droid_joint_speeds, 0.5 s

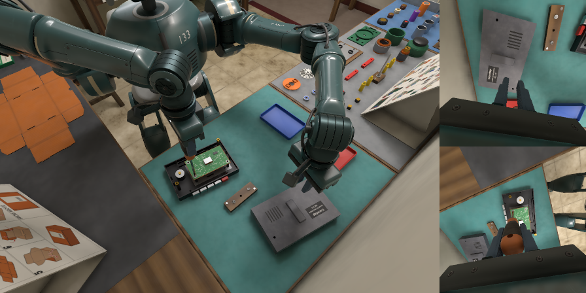R joints 142 12 -125 94 -39 76 140, 413 -42 202, 0 -3 -100, -99 -13 1, 32. L joints 102 27 -96 65 -80 94 -49, 580 190 111, 0 0 -100, -100 -7 0, 18. Torso joints 265. Base. Camera 756 -77 676, -53 18 -83, 39 92 -5

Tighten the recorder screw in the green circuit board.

[-0.05, 0.05, 0.11, -0.03, -0.07, 0.10, -0.57, 1.00, 0.01, 0.00, 0.00, 0.00, 0.00, 0.01, 0.00, 0.84, -0.004, 0.000, 0.000, 0.000]
